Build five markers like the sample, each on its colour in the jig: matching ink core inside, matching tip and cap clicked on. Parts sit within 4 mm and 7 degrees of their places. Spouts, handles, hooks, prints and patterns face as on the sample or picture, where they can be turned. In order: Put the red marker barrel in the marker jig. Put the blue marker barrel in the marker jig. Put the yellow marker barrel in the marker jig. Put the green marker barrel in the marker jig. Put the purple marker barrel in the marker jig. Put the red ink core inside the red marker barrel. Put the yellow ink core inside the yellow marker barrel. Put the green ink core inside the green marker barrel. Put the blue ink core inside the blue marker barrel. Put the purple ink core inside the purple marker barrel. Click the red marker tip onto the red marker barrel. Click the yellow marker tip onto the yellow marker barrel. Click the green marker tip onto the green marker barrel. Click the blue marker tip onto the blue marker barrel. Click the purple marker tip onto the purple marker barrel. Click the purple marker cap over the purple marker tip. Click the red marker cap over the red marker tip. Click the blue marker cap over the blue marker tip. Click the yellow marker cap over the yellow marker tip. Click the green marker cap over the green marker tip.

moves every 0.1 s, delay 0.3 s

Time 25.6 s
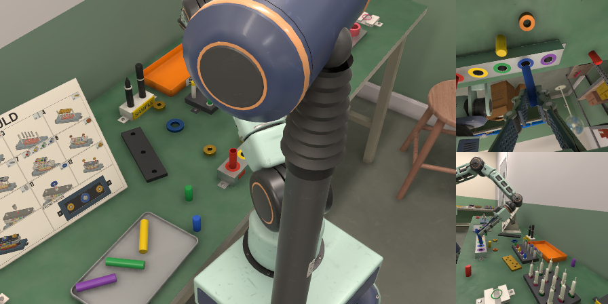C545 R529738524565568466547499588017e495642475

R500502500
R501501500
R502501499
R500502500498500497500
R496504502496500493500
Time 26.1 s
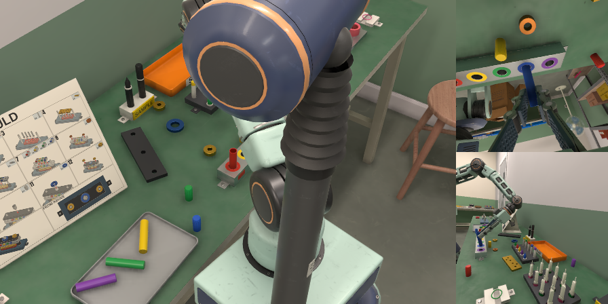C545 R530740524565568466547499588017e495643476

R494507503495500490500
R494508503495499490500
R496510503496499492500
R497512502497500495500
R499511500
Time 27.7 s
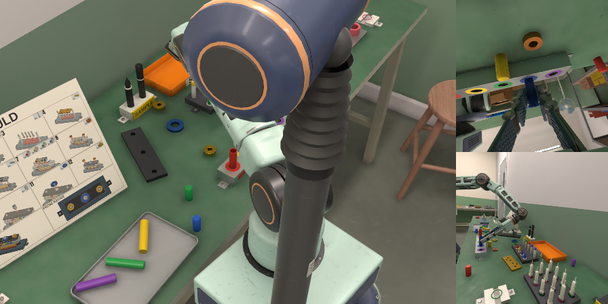C545 R527748526575553461546499589026e490664480

R488488505500501500500
R483483506501503500500
R477482500502505501500
R471485488503508502500
R467491475504511503500
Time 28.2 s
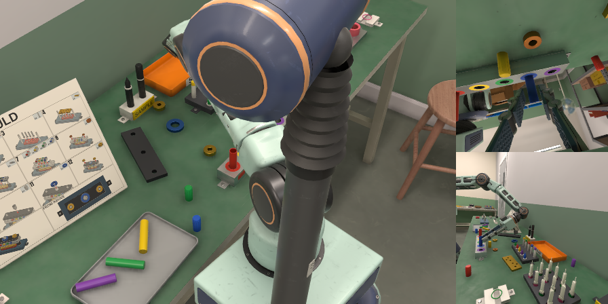C545 R524745527575553461547499588030e489664480

R465497465505513503500
R466501459505514504500
R466503457505514504500
R467503457505514504500
R467504456505514504500
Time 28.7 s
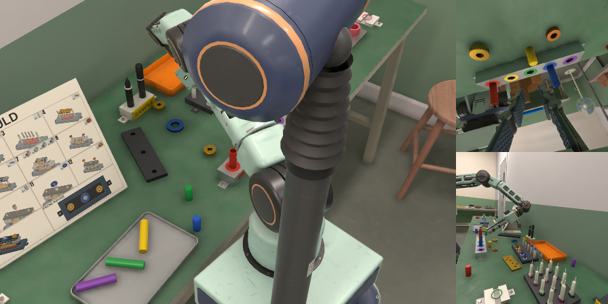C545 R509739518566559453561496579030e486657476

R469504457505514504500
R468504457505514504500
R467504457505514504500
R468504458505514504500
R468504458505514504500
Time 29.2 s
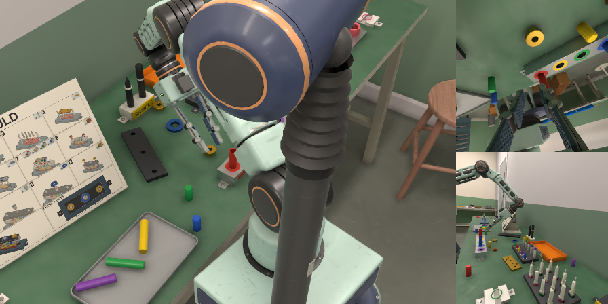C545 R491741494548569445579493561030e483640467

R469503458505514504500
R468504457505514504500
R468504457505514504500
R469505458505514504500
R470507461505513504500e497485479
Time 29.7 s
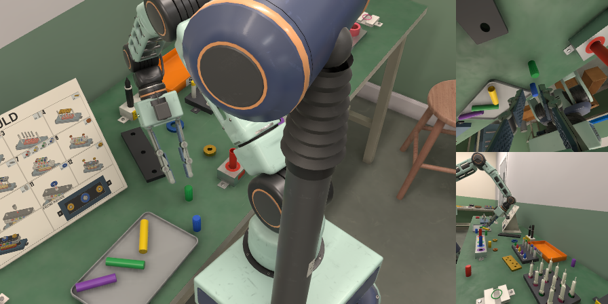C545 R476743472530576443591494540030e481626456

R475510468504511503500
R482513477503509503500
R491511487502506502500
R496508495
R499504499500501501500
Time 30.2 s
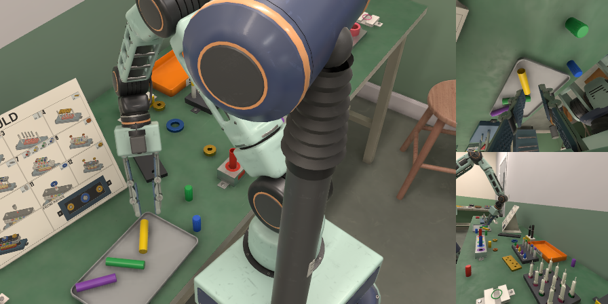C545 R458747448509584446599498514030e480617444

hold
R500500500
hold
hold
R501505500500501500500
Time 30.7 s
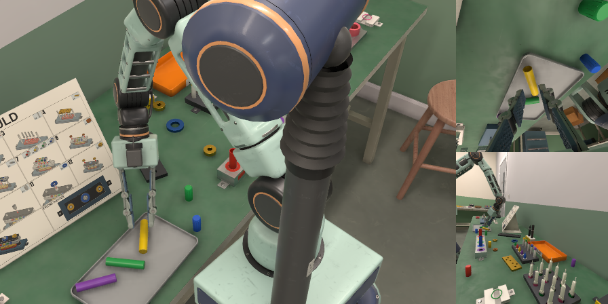C545 R455751445504585447600500508030e480617444

R502511499500502500500
R502516499
R501517500500501500500
R500513500
R500507500
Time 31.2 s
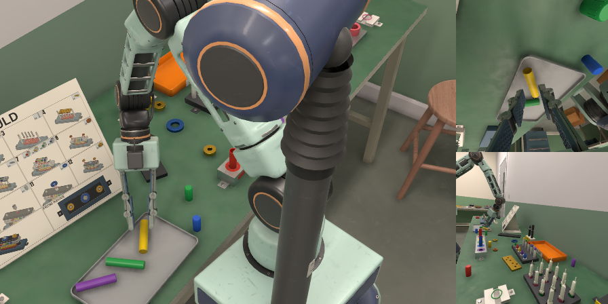C545 R456753445504585447600500507030e479618445

hold
hold
R500500500500500500478
hold
hold
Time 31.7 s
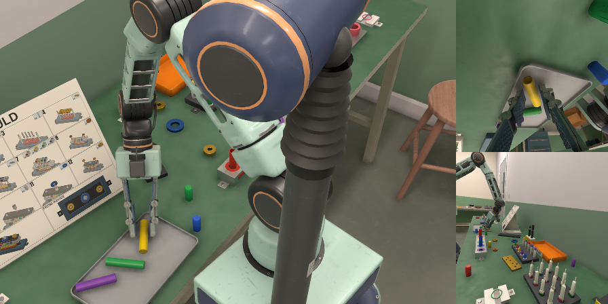C545 R456759444503585447600500506030e478622448

hold
hold
hold
hold
hold
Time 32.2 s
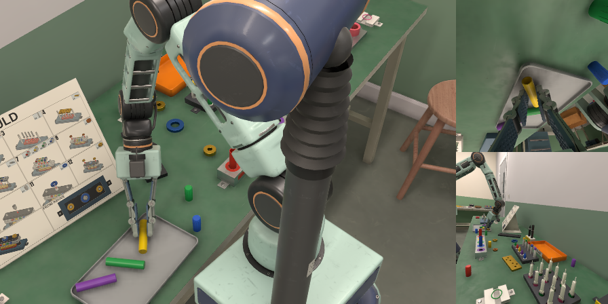C545 R456759444503585447600500506018e478622448

R500494500
R500489500
R501487501501503498500
R502487503502506496500
R506484507503509495500
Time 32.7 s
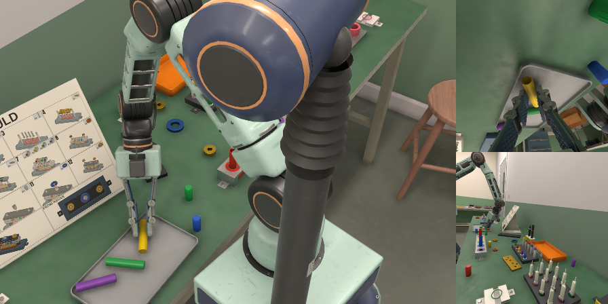C545 R456758444503585447600500506017e478621447

R510482511504512493500
R514483517506514492500
R515486519507514491500
R516488520506514490500
R517490521507514490500
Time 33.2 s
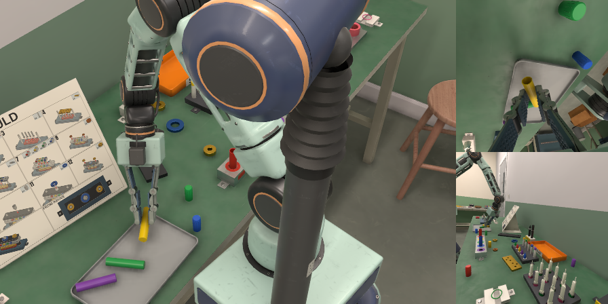C545 R458750447502587451599493492017e482614442

R517492522507514490500
R516493521507514490500
R516493522507514490500
R516494522508513490500
R516495522508514490500
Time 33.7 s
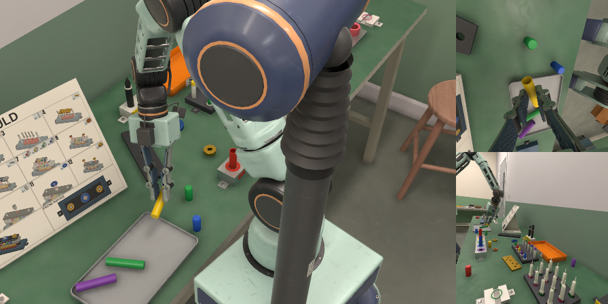C545 R467743459506592462591479464017e484609436

R516496521507514489500
R516496521507513489500
R516497521507513489500
R515497520507513489500
R515498521507513489500
